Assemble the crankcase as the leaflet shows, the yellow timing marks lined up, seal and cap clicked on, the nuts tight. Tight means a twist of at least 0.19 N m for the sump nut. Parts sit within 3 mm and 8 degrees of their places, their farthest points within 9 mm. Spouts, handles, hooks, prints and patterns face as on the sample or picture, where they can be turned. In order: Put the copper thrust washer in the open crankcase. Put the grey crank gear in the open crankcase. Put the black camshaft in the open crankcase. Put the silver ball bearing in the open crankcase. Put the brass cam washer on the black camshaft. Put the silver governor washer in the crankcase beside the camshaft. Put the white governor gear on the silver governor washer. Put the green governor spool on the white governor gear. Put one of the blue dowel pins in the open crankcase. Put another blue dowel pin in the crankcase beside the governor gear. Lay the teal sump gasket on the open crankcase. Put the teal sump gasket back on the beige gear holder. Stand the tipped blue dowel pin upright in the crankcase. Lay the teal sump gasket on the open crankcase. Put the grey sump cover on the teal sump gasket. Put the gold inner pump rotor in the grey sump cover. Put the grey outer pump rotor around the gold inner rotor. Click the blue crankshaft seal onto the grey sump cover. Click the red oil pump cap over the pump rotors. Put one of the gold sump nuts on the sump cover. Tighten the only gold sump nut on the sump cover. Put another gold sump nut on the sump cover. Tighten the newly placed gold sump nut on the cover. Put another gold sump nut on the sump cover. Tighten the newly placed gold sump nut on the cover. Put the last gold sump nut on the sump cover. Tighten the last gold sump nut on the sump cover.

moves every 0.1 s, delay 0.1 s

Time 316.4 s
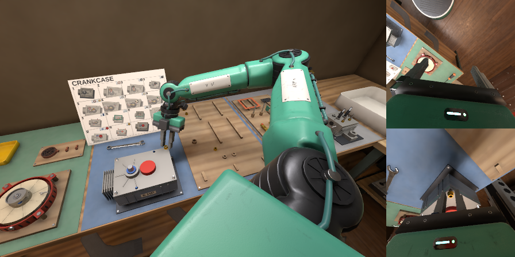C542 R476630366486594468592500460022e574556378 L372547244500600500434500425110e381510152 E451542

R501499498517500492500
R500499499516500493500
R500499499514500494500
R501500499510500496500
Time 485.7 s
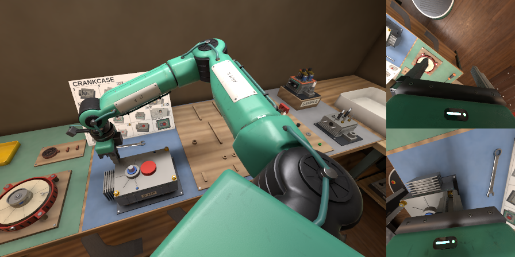C542 R432632352500600500495500600012e516549380 L372548243500600500434500425110e381510152 E451542

R503500499500556500500e498496499
R503500499500556499500
R502500499500556499500
R502500499500556499500
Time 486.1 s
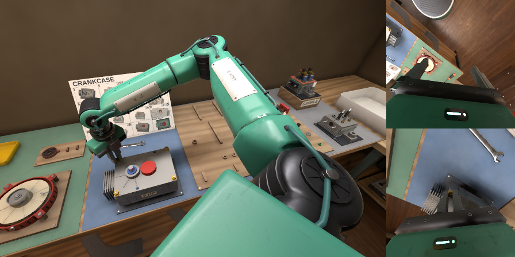C542 R432632352500600500562500579012e516548380 L372548243500600500434500425110e381510152 E451542

R502500499500556499500
R502500499500556499500e496495498
R502500499500555500500
R502500499500556500500
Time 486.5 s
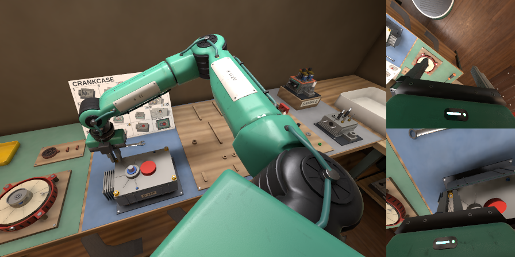C542 R432632352500600500600500500012e515546379 L372548243500600500434500425110e381510152 E451542

R502500499500544499500
R502500499500523499500
hold
hold
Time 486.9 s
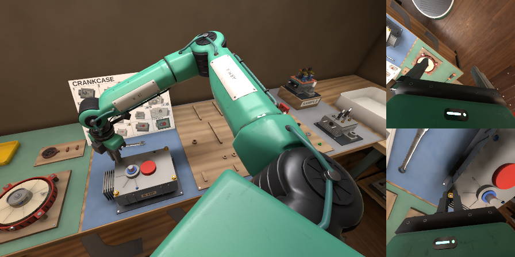C542 R432632352501600501588500453012e515545379 L372548243500600500434500425110e381510152 E451542

hold
R502500499500501500512
hold
hold
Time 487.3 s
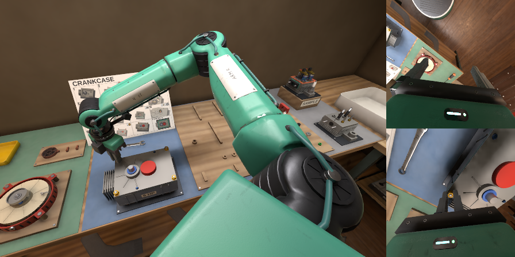C542 R432632352501600501588500452024e515545379 L372548243500600500434500425110e381510152 E451542

hold
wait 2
R501490500500500500506
R502480500
R505466498
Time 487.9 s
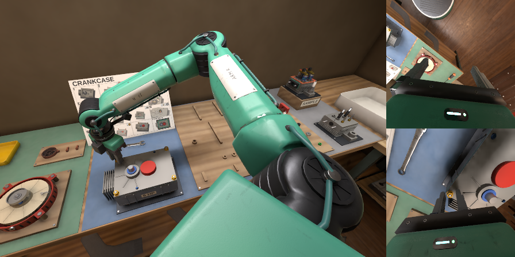C542 R432630352501600501587499452030e516544379 L372548243500600500434500425110e381510152 E451542

R511458496e514479499
R521454494e522476499
R531457492
R533464491
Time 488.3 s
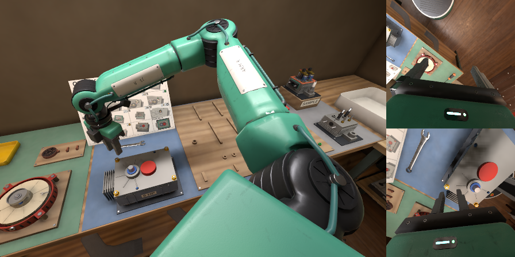C542 R438613350501600501587500452030e526535379 L372548243500600500434500425110e381510152 E451542

R530472491
R521482493
R513490496
hold
